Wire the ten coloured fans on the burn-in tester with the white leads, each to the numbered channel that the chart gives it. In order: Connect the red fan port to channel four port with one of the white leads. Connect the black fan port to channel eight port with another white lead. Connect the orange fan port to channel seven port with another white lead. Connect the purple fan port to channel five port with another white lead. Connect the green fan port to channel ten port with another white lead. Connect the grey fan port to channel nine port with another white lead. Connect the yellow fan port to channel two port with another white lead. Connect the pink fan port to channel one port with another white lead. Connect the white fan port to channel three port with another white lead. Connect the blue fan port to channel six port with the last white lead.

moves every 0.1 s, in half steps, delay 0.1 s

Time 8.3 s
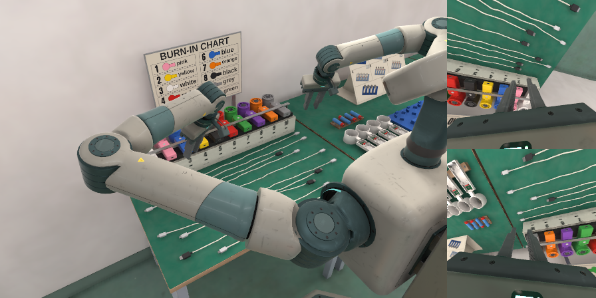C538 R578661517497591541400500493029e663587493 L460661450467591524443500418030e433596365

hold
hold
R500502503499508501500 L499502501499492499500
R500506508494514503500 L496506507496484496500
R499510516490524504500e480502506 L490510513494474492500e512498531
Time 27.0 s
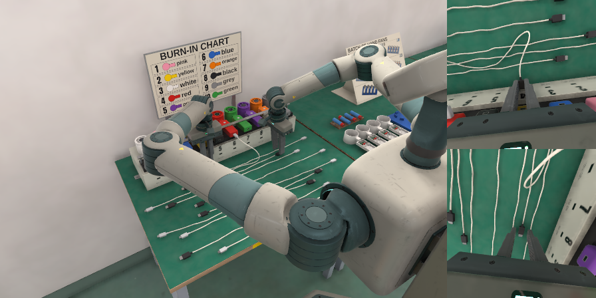C538 R547707505510599506448500585031e619608499 L471703486501600498413500451016e451623405

hold
hold
hold
L499496501
L503496494
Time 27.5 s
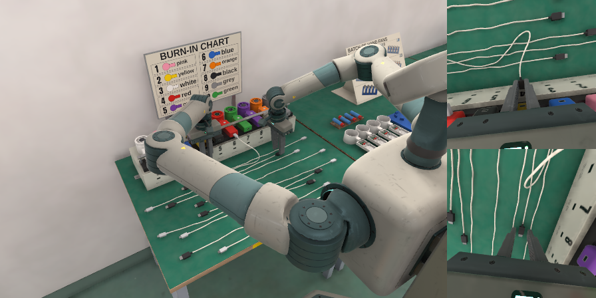C538 R547707505510599506448500585031e619608499 L470703487501600498413500451016e452623406

hold
hold
L504496496
hold
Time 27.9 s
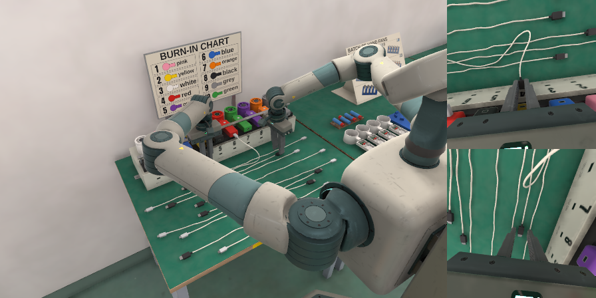C538 R546707506510599506448500585031e619608499 L470703487500600499413500451016e451622405

hold
L503496497500500500513
L501494499
L501486499
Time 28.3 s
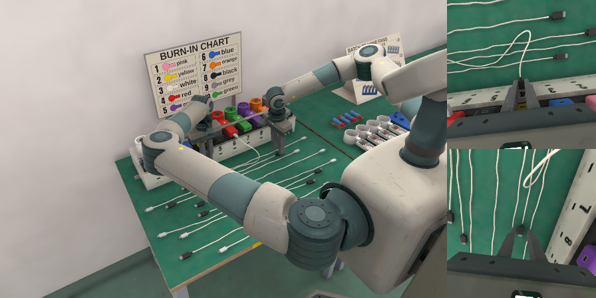C538 R546707506510599506448500585031e619608499 L470703487500600500413500451029e451622404

L501476499
L504458493
L508438486
L511414477
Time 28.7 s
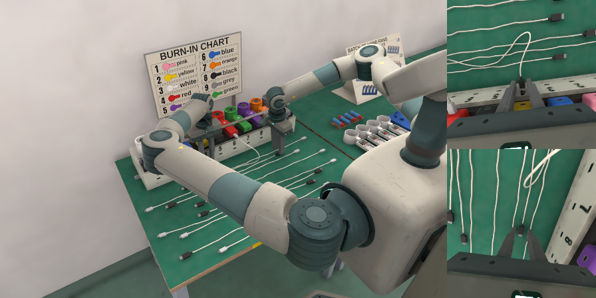C538 R547707506510599506448500585031e619608499 L471700486500600500413500451029e451621404

L515394470
L511382460
L502384452500496500500
L484408448500482500500e475450456
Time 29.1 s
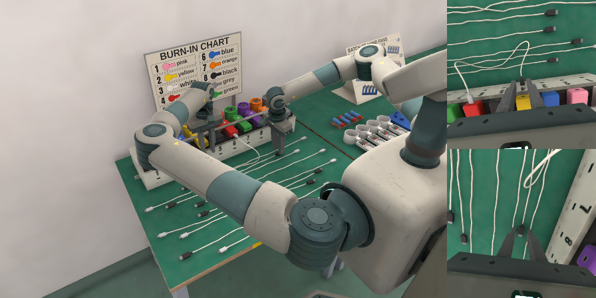C538 R547707506510599506448500585031e619608499 L472685483500600500413500451029e448613401

L470440445500466500500e472462451
L454470447501454501500e470480448
L446488447501450501500
L444496448503448503500
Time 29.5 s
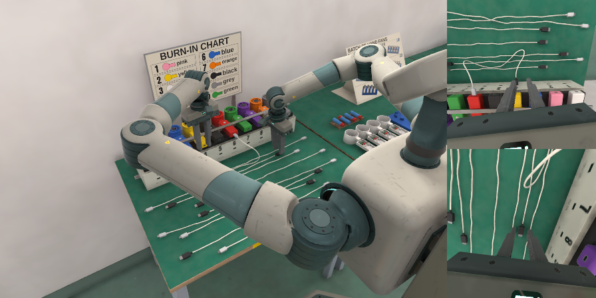C538 R547707506510599506448500585031e619608499 L468674475499600501421500439029e444606392

L441498448503448503500
L441498448503448503500
L441500448501448504500
L441500448501448504500
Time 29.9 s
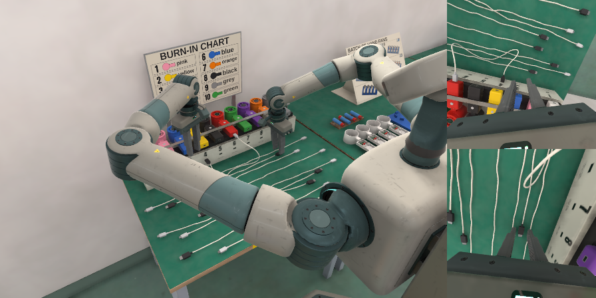C538 R546707506510599506448500585031e619608499 L459673467498600502441500419029e438606383

L443502450501448504500
L443500450501448504500
L443500450501448504497
L443500450501448504497e485498461
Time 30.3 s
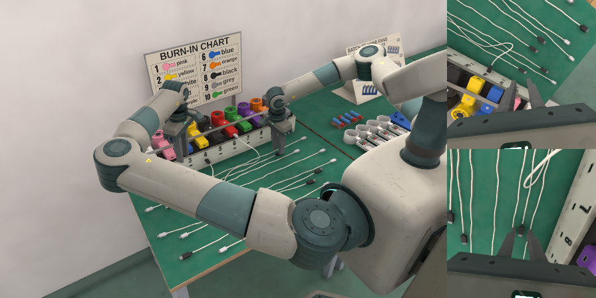C538 R546707506510599506448500585031e619608499 L450674459495600502466500406029e434606374

L441500448500448503500e487494459
L441500448499448504500e488496461
L443498450499448504500
L443500450500448506500
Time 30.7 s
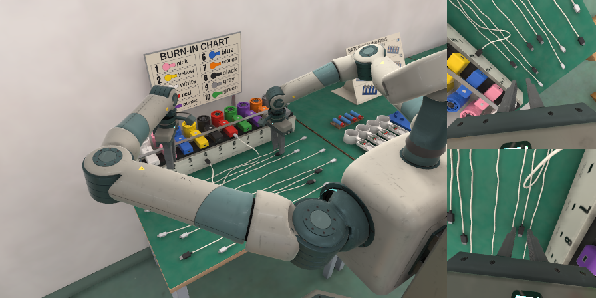C538 R546707506510599506448500585031e619608499 L440674451493600501494500400026e432605366

L443500450500448506500
L441500448499448504500
R501498499 L443500450499450504500
L441508451499450504500
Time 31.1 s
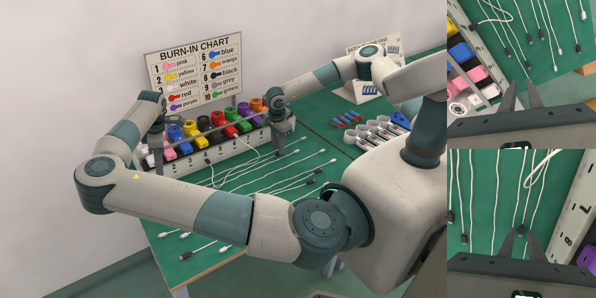C538 R546707506510599506448500585031e619608499 L431675443491600498522500403026e430606359

L447522454499454504500
L460556464499466504500
L474592475
L487618487499492501500e497544506
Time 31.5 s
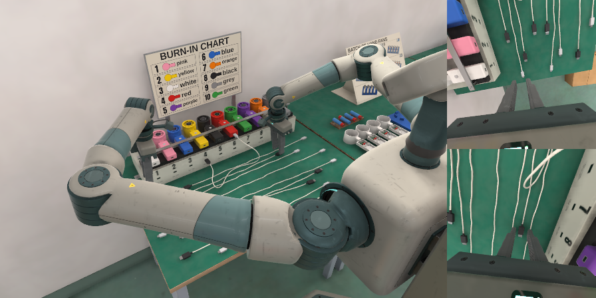C538 R546707506510599506448500585031e619608499 L422678436490599495546500411026e429608354

L493624493e499546513
L496612496e500542514
L496594493e499544510
L493568493e500532506
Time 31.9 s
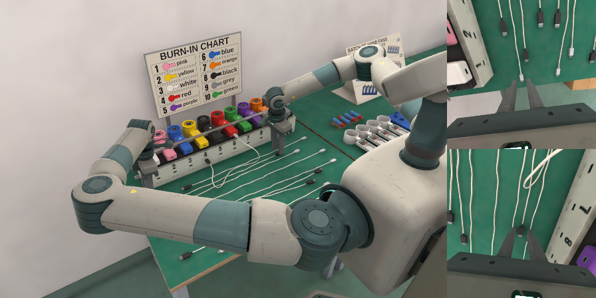C538 R546707506510599506448500585031e619608499 L420697435490599494549500413026e428615355

L491546492e499526501
Le501514504
L499510496
hold
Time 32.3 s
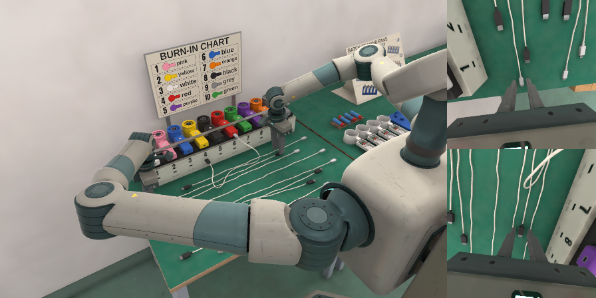C538 R546707506510599506448500585031e619608499 L418706434490599494549500413026e428619354

hold
hold
hold
R503510500500504500497 L501510499500500500497
R504522499500508500500 L500520500
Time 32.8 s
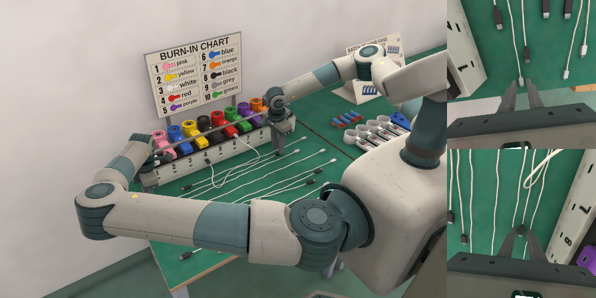C538 R546707506510599506448500585030e619608499 L418707434489599494549500413026e428620354

R504530499 L500528500
R501528499 L501524501
R501518499 L503516500
hold
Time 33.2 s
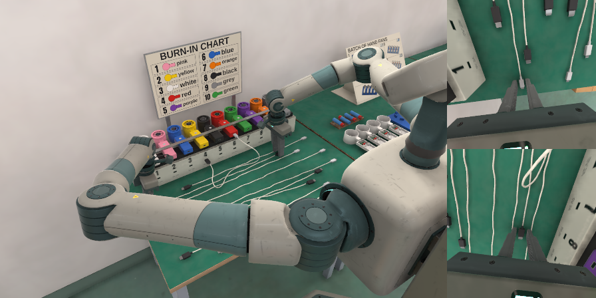C538 R547711505510599506451500587028e618610499 L418710434490599494549500413023e428621355

hold
R503500500500500500472 L501498499501500501477
R503500500
hold
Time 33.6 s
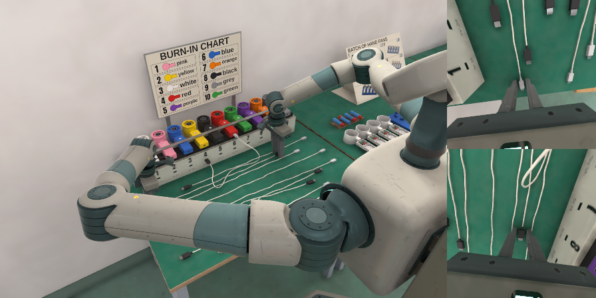C538 R546712505510599506451500587023e618611499 L418712434490599494549500413019e428622355

L503496500500500500500
hold
hold
hold
hold
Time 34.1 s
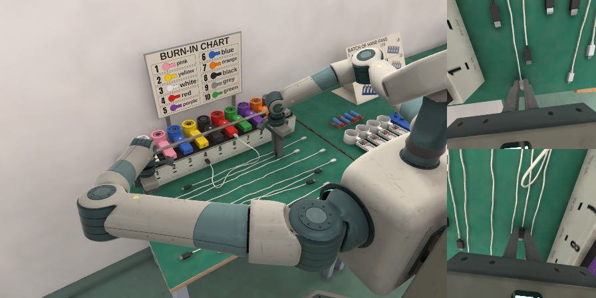C538 R546712506510599506451500587016e618611499 L418712434489599494549500413012e428622355

hold
hold
R503500500
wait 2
R503480494 L507478496
R505460486 L514458488
R515442462500498500500 L529442467500502500500
R527436435500496500500 L543436441500504500500
R541436409500492500500e531446497 L558436417500508500500
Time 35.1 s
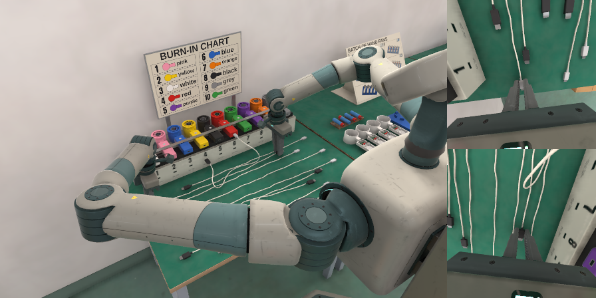C538 R547708504510599506451500587016e619608499 L420707432489599494549500413012e428620353

R551438393500492500500 L568438402499508499500
R555440383499490499500 L574438393499508499500
R558440380497492500500 L576440390499508499500
R556438382497490500500 L579438393499508499500
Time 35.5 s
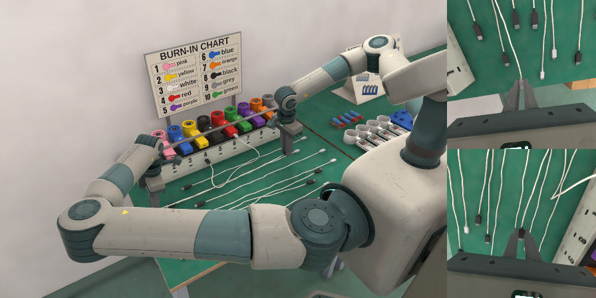C538 R553698489509599507447499585016e625599499 L429698419489599496545501411012e426617338

R551438393499490499500e518450490 L584438403499510499500e507484424
R533440426499482499500 L587442437499516499500
R511446466499472499500 L585450476497522497500
R493458504499462499500 L572464512496526499500
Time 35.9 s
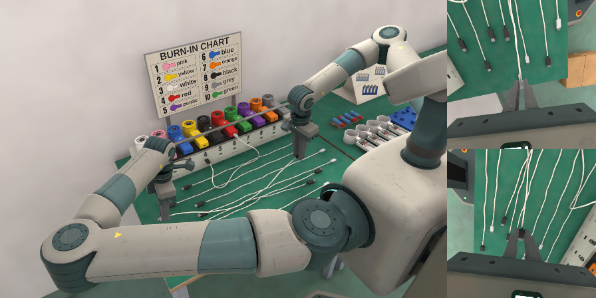C538 R561688472509599508442499581016e629592497 L441688404488599497540502408012e427615324

R479470530499454499500 L557474539496530499500
R477478541499452499500 L550482563499536499500
R475482543500454500500 L549484579500542500500
R477486541501456501500 L554484591501546499500e506480606
